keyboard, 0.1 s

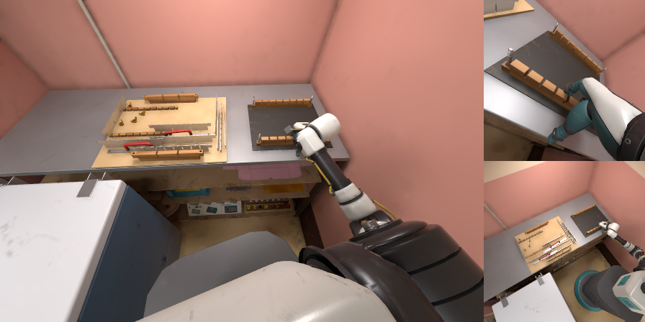R 233 559 496, -1 100 3, -4 -3 100, 92, tips 15 -12 123, 24 93 128, 6 97 126, -10 40 66, -22 39 60. Base. Head -19 53. Camera 609, 1 81 58, 100 -1 0

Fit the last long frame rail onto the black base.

> r12 w2 x14 index 0 2 0 middle 0 3 0
